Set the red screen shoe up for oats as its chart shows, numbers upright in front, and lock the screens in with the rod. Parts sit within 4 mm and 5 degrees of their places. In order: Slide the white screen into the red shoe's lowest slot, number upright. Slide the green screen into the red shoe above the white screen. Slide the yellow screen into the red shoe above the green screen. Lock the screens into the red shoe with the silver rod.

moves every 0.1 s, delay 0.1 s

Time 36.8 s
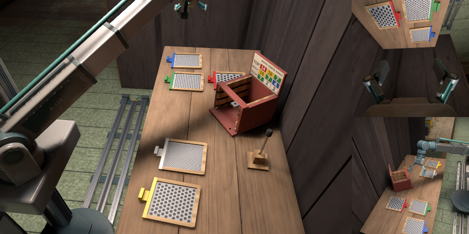C544 R514613521517587547402507521096e487574480

hold
B500497500
B500487500
B500475500
B500463500
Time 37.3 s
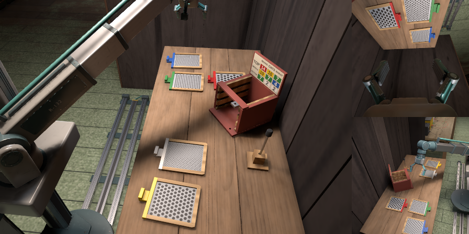C544 R514614517516587547402507521096e487574475

B500453500
B500445500
B500439500
B500437500
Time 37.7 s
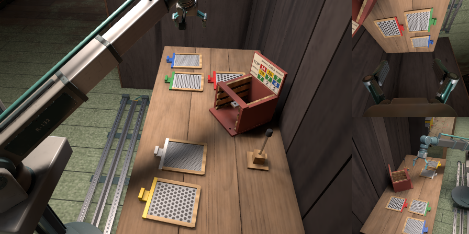C544 R511613493516587547402507521096e484574452

B500437500
B501440500
B501445500
B500452500
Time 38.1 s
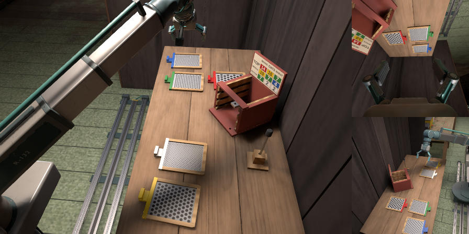C544 R509613466516587547402507521096e482574425

B500461500
B500473501
B500485500
hold
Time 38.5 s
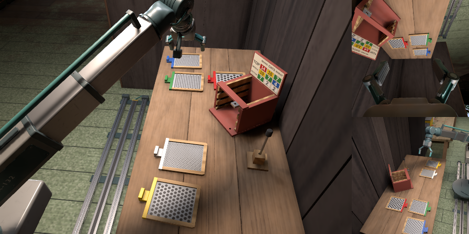C544 R507613453516587547402507520096e480574412

hold
hold
hold
hold
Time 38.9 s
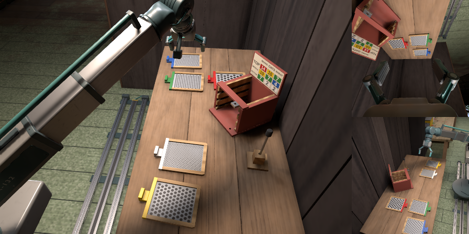C544 R507613454516587547402507521096e480574412

hold
hold
R498504498498498500500
R496509496497496501495
R493518492493493501500
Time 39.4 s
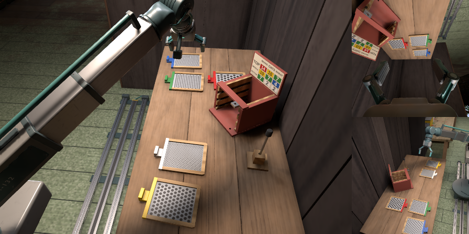C544 R507614453515588546402508519096e480574412

R490526488490490502490
R487533484487486501500
R485537482485484501492
R485539481484483501500
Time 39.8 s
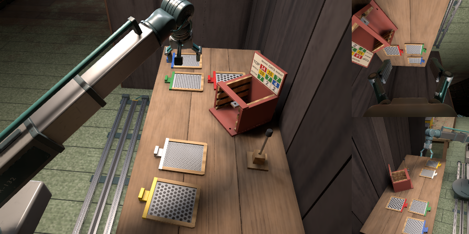C544 R503624449509593536400508504082e480580413

R485540481483482500496
R486540481482482499500
R486538481482482498496
R486537482482483498500
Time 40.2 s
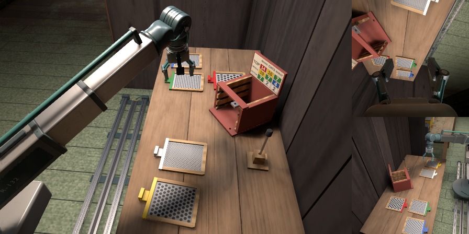C544 R498637443504598518402507483074e478589416

R487535483482483497500
R489533484482483496497
R491531484483484495496
R493526487484485495500
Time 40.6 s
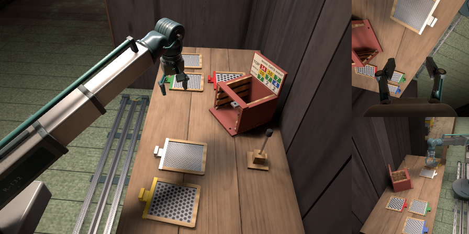C544 R495647438506600502406506465070e475596419

R495522488484486494500
R497516491486487494500
R497514493487488494500
R495515492487487494500
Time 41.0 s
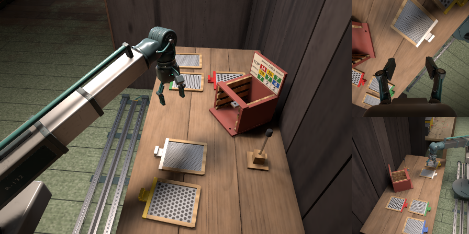C544 R493655434514598485414504448070e468605425

R493519490487486493500
R489523489487483492500
R486527487488482491500
R484529486489481490500
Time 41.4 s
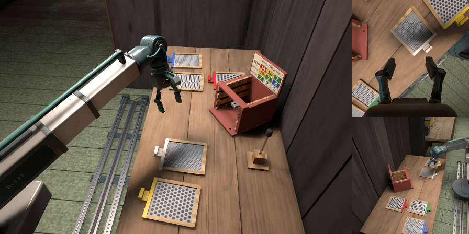C544 R490662430526593474425502434070e459613426

R482531485489480490500
R480533485490479490500
R479534485491479490500
R478535484492479490500
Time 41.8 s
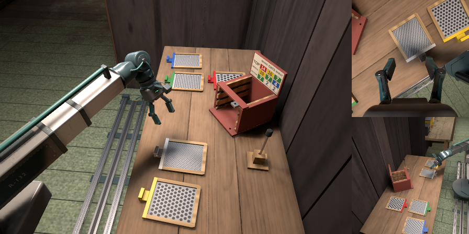C544 R484672426542586472443501418070e445626422

R477535484493479489500
R476536483494479489500
R475536484495479489500
R478533485496481491500
